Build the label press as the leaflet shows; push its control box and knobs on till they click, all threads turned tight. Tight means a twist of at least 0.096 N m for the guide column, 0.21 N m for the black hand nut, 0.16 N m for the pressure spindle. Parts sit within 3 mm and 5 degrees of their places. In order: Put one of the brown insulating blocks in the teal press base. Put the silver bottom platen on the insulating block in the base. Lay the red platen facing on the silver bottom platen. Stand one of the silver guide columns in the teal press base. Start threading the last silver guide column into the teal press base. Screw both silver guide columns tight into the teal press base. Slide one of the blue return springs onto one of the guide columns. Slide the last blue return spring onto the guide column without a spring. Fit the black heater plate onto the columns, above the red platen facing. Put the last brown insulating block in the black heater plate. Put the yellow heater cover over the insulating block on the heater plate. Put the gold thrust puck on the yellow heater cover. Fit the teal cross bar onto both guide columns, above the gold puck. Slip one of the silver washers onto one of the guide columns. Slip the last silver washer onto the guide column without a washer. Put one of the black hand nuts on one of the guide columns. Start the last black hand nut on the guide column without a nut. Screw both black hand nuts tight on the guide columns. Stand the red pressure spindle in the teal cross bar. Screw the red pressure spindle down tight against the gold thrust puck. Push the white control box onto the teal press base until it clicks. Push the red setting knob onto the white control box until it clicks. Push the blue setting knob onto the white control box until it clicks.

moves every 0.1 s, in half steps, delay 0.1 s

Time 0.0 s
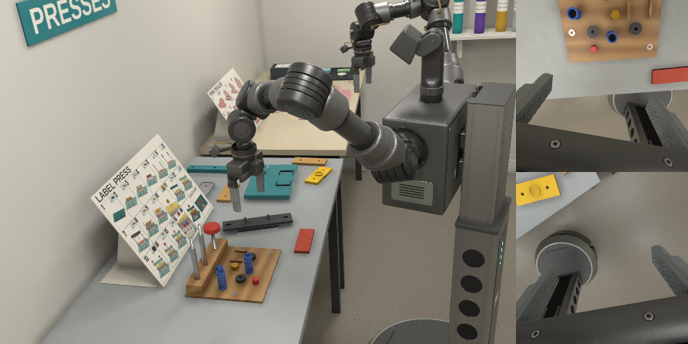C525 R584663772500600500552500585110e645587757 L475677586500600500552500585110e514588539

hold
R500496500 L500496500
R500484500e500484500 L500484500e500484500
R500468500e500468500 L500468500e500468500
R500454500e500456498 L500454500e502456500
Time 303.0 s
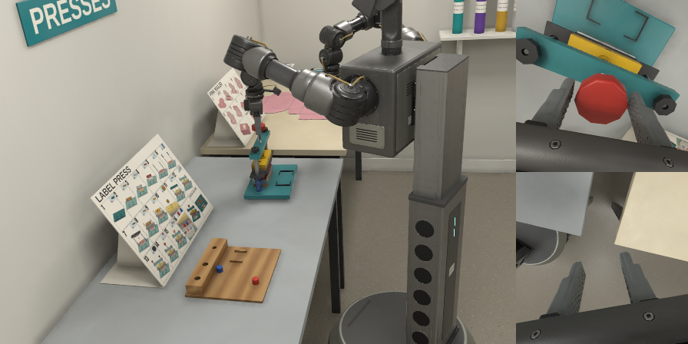C525 R558692803500600500477500597041e612602822 L480687744500600501511501401063e476599684

L500498500500378500500e502500502
L500500500500378500500e502498502
L500502500500378500500e502500502
L500500500500380500500e502498502
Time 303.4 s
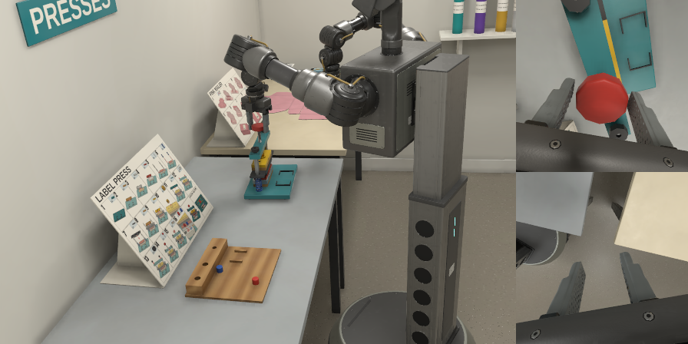C525 R558691803500600500477500597041e612602822 L480687744499600500584501446063e476598685

L500500498500386500500e500502500
L500498500500428500500
L500500500500472498500
hold
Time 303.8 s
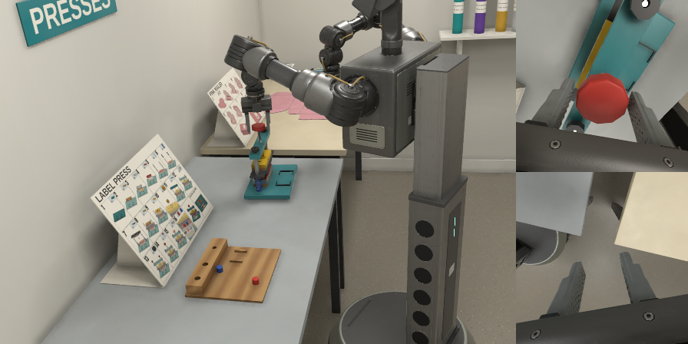C525 R558692803500600500477500597041e612602822 L480687744499600500600501508063e476599685

L500500498500500500500
hold
hold
L500500500500502500485
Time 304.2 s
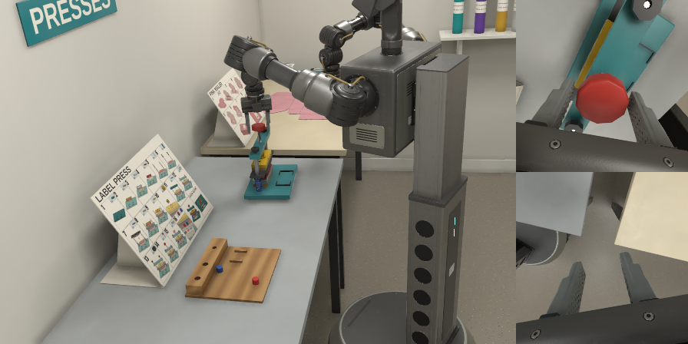C525 R558692803500600500477500597041e612602822 L480687744500600500600500509063e476599685

hold
L500500500500502500500
L500500500500504500500
L500500500500520500500
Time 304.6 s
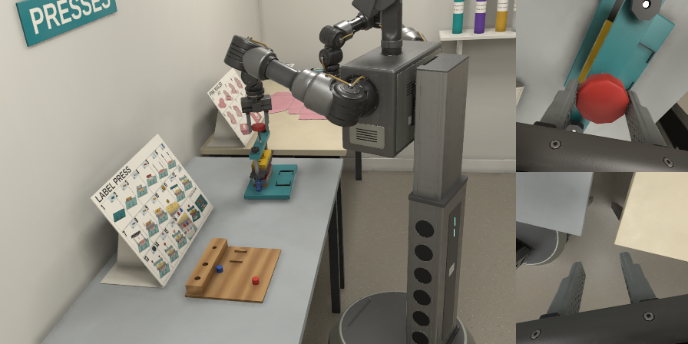C525 R558692803500600500477500597041e612602822 L480687744500600500600500507053e476599685

L500500500500540500500
L500500500500574500494
L500500500500602500500e512474501
L500500500500616500500
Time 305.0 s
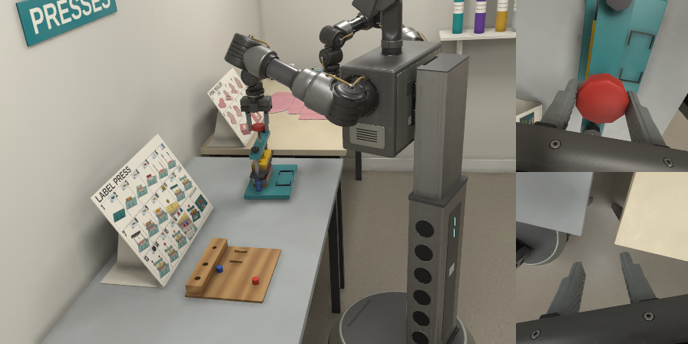C525 R558692803500600500477500597041e612602822 L480687744500600500595500469053e477598685

L500500500500622500500
L500500500500624500500e518472504
L500500500500622500500
L500500498500622502500
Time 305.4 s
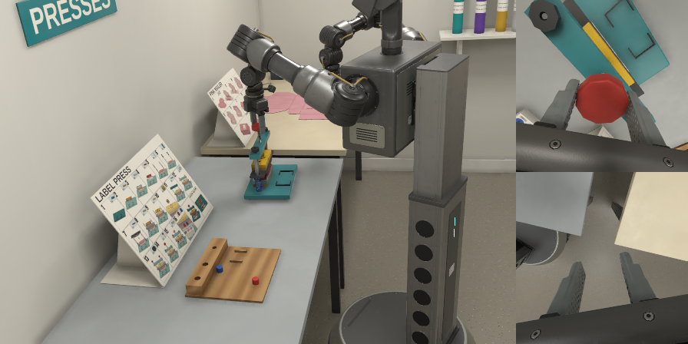C525 R558692803500600500477500597041e612602822 L480687744500600501536500407053e480592685

L500500498500620502500e510488503
L500500498500620500500e500500500
L500500498500622500500e496504498
L500500498500622500500
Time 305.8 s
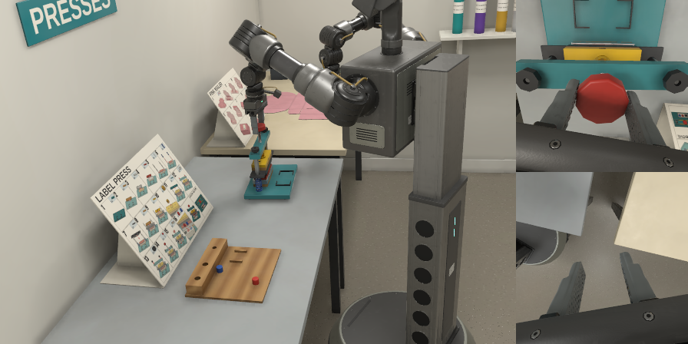C525 R558692803500600500477500597041e612602822 L480687744500600500452500412053e482589686

L500500498500620500500e502500502
L500500498500620500500e498504500
L500500498500622500500e500502500
L500500498500622500500e502500502
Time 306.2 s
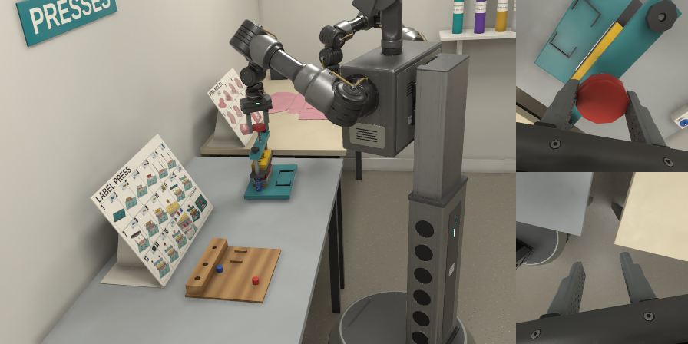C525 R558692803500600500477500597041e612602822 L480687744500600500402500482053e482589686

L500500498500622500500e500502502
L500500498500620500500e500500502
L500500498500620500500e500502502
L500500498500622500500e500502500
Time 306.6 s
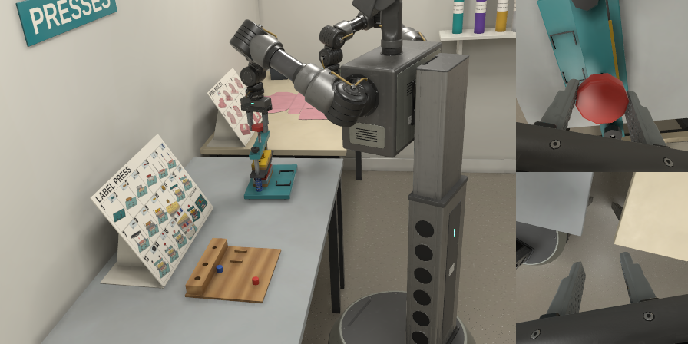C525 R558692803500600500477500597041e612602822 L481687744500600500423500564053e483589686

L500500498500622500500
L500500498500620500500
L500500498500612500500
L500500498500572500500
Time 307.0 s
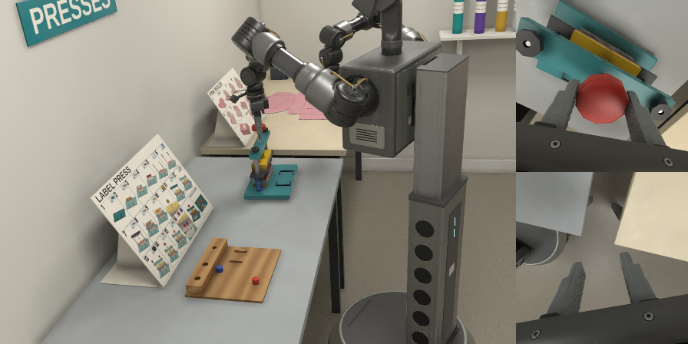C525 R558692803500600500477500597041e612602822 L481687744500600500500500600053e484587687

L500500498500528500500
hold
hold
L500500498500500500510
L500500498500498500500
